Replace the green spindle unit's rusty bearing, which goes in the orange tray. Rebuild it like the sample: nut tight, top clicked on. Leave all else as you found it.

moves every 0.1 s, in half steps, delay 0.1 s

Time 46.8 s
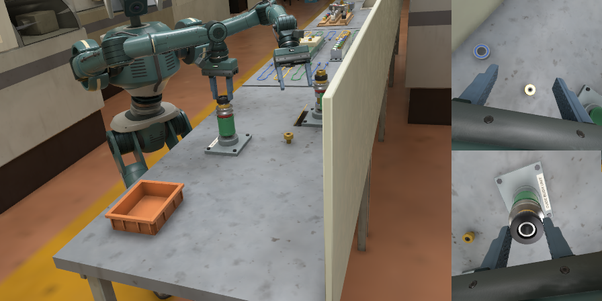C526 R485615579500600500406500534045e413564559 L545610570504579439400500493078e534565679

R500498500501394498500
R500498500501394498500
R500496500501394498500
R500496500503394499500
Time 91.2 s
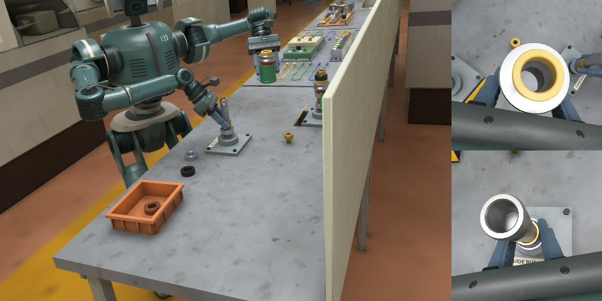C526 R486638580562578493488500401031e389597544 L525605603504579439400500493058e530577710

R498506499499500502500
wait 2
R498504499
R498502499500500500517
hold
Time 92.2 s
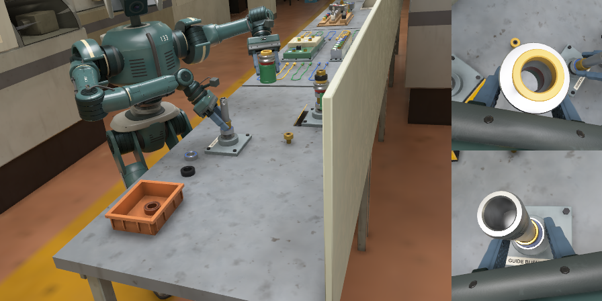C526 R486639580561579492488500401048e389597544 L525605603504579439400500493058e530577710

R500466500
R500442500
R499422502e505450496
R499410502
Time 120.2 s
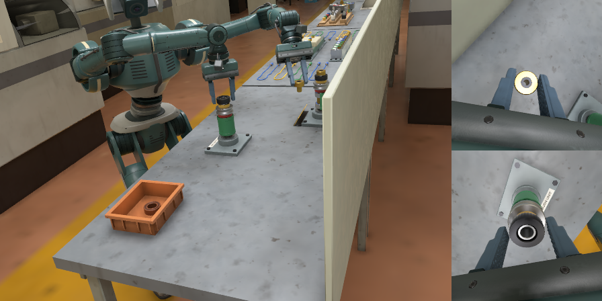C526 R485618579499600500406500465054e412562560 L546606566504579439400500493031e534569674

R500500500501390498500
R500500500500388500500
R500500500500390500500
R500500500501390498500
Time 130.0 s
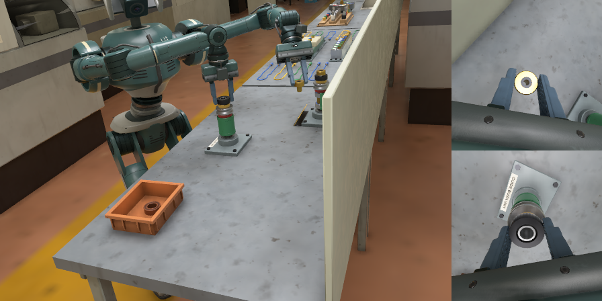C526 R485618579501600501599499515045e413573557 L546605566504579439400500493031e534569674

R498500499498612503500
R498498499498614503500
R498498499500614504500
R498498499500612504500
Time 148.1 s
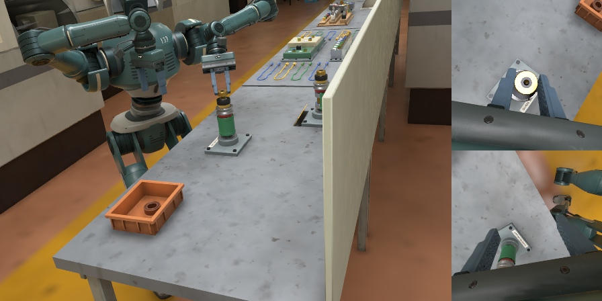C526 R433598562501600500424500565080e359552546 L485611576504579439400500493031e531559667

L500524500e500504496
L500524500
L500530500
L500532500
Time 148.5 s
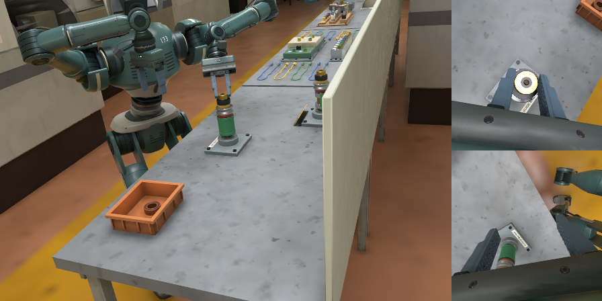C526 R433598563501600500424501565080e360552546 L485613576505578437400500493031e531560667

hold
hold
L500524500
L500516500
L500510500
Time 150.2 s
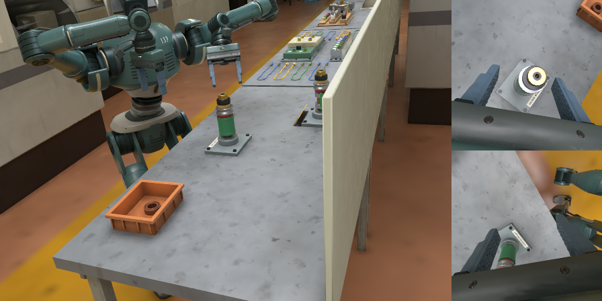C526 R433598562501600500424500565080e359552546 L491603583504579438400500493080e532560678

L569484578
L569486578
L569486578
L566488574
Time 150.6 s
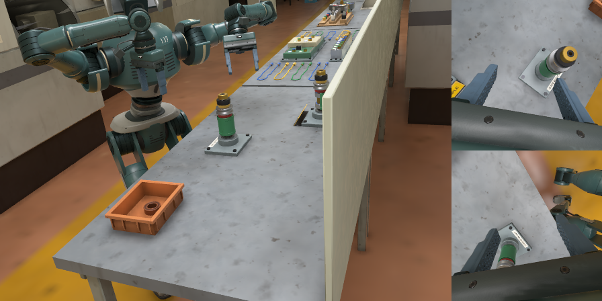C526 R433598562501600500424500565080e359552546 L506599599504578438400500493080e532570702

L559490566
L544494548
L527496529
L514498512
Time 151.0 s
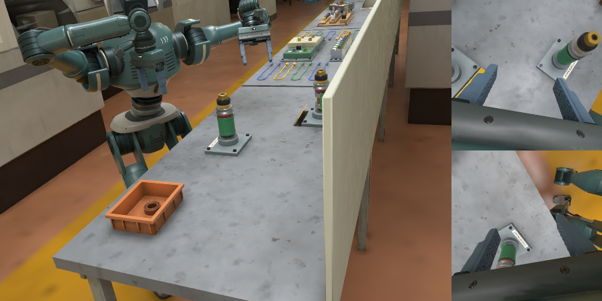C526 R433598562501600500424500565080e359552546 L518597613504578438400500493080e527581717

hold
hold
hold
hold
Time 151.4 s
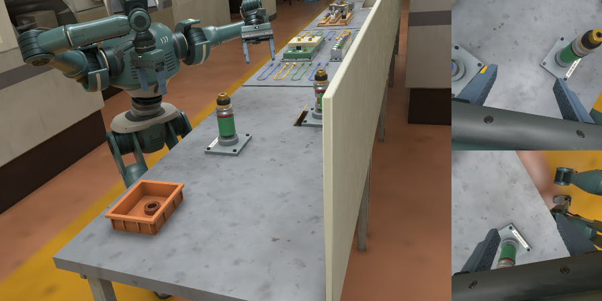C526 R433598562501600500424500565080e359552546 L520597615505579438400500493080e526582718

hold
hold
hold
hold
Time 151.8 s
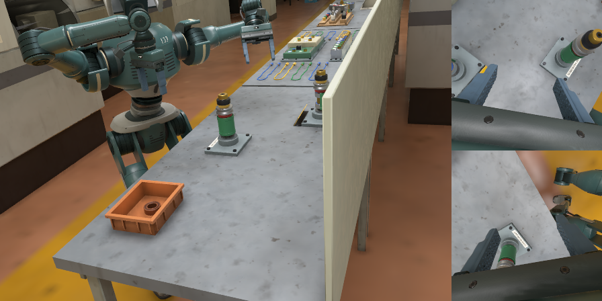C526 R433598562501600500424500565080e359552546 L520597615505579438400500493080e526582718

hold
hold
hold
hold
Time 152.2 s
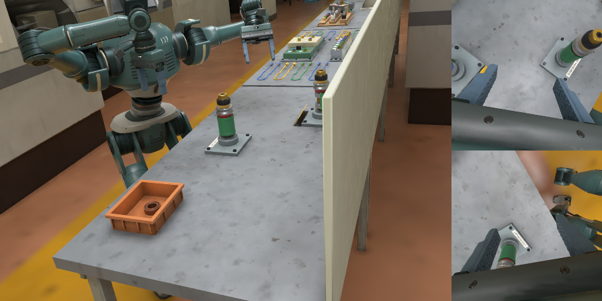C526 R433598562501600500424500565080e359552546 L520597615505579438400500493080e526582718

done
